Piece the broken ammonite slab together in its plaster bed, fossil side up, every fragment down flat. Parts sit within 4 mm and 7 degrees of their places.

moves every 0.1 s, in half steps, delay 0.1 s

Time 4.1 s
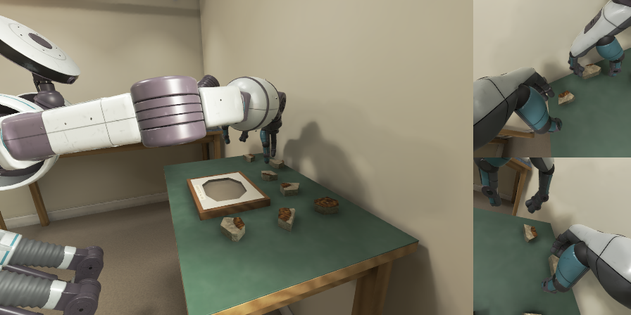C518 R531572479500600500525500597072t521512653i530604655m506604655e471512355 L497558504500600499415500447059t522482653i530402654m506402654e390531565

R501488485 L499502477500504500500t500502500i500499500m500498500
R503478465 L498504450500508500500t500505500i500495500m500495500e519496481
R508478434500496500500 L499504420502512499500t500506500i500494500m500494500e529494472
R510486408500494500500 L499504401502516499500e536496463
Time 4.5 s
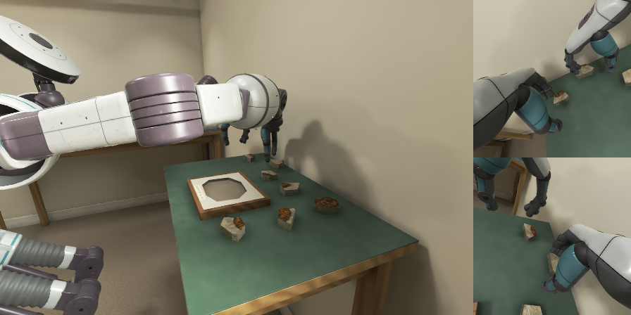C518 R531569474500600500524500597072t521512653i530604655m506604655e470511352 L497558497500600499413500450065t521484653i530400654m506399654e392531563

R512490391500494500500 L499506389501518502500e545502451
R513488388500494500500 L500506386500518500500e544502449
R513488388501492502500 L498508387500518500500e545502445
R512488391501492502500 L496508387500520500500e542502444
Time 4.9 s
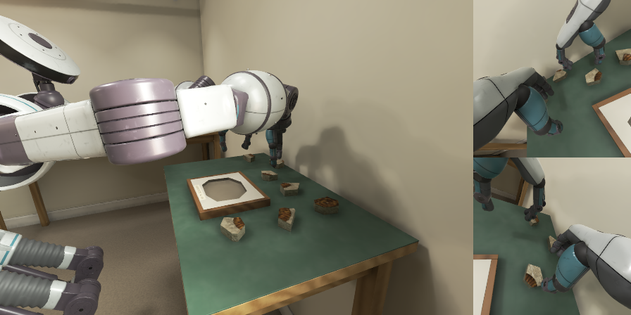C518 R534566452501600500520500598072t521512653i530604655m506604655e465513337 L497559474500600500408500462071t521487653i530396654m506396654e401531554

R512488389498494501500 L498506387498520501500e542502442
R513488388498494501500 L500506386498518501500e542500437
R513488388499492503500 L498508387500518500500e540502436
R513486388499492503500 L498506387500518500500e539500432
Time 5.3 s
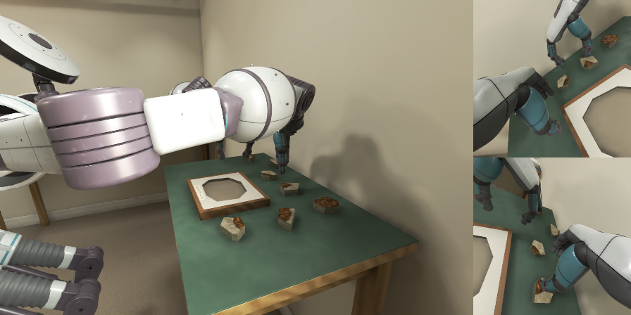C518 R537564428501600501515499599072t521512653i530604655m506604655e459516323 L497561450500600500403500474071t521487653i530396654m506396654e410531542

R512488389498494501500 L498508387498518501500e536502431
R513488388500494500500 L498508387497520499500e534502430
R514486390500492500500 L498508387499520498500e532502426
R512488391498492501500 L498506387499518498500e529478427
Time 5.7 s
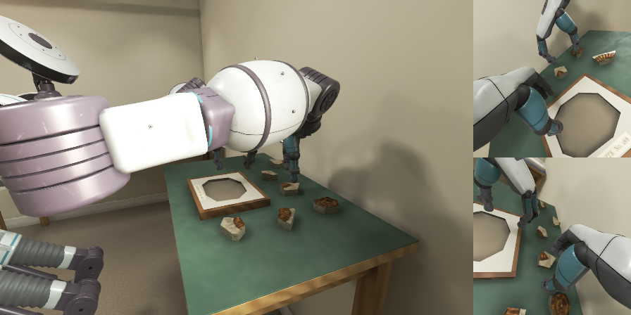C518 R540561405501600501510499600072t521512653i530604655m506604655e453518312 L497563427500600500401500488071t521487653i530396654m506396654e418531527

R512490395498494501500 L498508385500518500500e524438427
R512488403498494501500 L498504387498518501500e518408427
R508490423 L499506389497518499500e514424428
R506494449498498501500 L499506389497518499500e515464423
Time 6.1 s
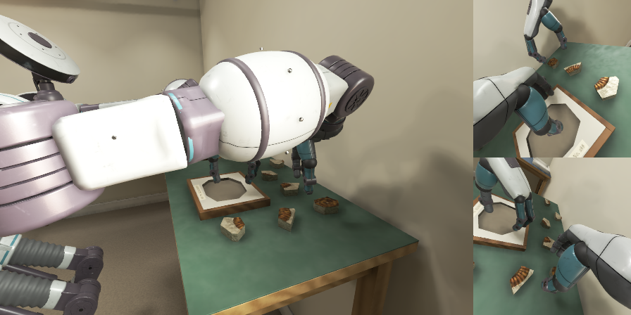C518 R543558383501600500505499600072t521512653i530604655m506604655e448518306 L497564402499600501400499501071t521488653i530396654m506396654e423520511

R504498475 L499508389497520499500e518496414
L499506389497520499500e515504413
L498506393497518499500
R498500501500500500500 L498508404499516498500
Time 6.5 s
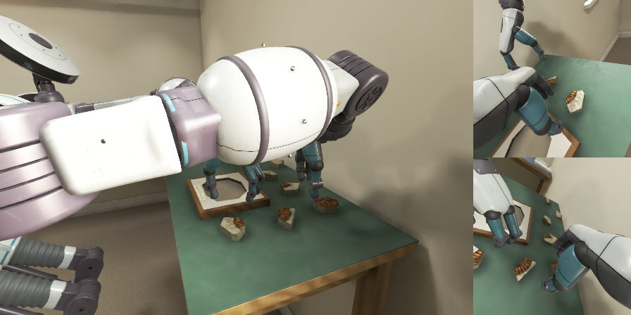C518 R543558378500600500504500600072t521512653i530604655m506604655e447519305 L497565382500600500401500514071t521488653i530396654m506396654e427516493

L499520435499510498500
L500528468
L502522493498502501500
hold
